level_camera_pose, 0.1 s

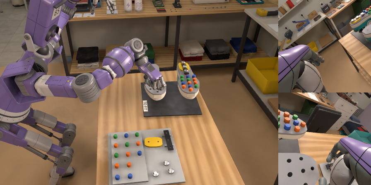R 61 740 1005, 1 100 0, 79 0 -62, 25, tips 17 19 107, 16 74 107, 6 44 74, -10 40 66. L -223 553 1521, 0 100 0, -100 0 -10, 96, tips 15 12 123, 21 -106 124, 4 -106 125, -13 -107 122. Base. Camera 911, -1 60 80, 100 1 0
R515685501501600500579500438025t500500500i500500500m500500500r500500500 L444638630500600500400500490096t500500500i500500500m500500500r500500500 B500500500

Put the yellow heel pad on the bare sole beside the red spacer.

R515686491500600500568500427025m500500499
